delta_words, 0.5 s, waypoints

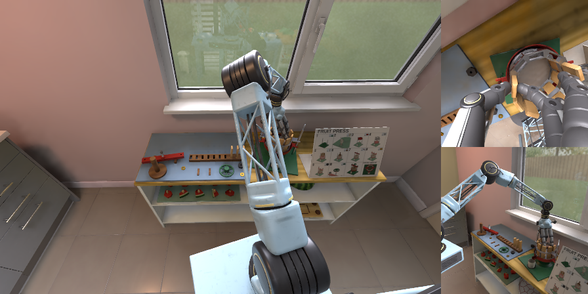R 311 729 846, 5 100 -2, 87 -5 -49, 8, tips 0 -18 175, 30 95 177, 0 14 177, -30 101 175. Camera 919, 0 72 69, 100 0 0

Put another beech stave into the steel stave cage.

R up 47 open 10t500495500i500520488m500505500r500513492
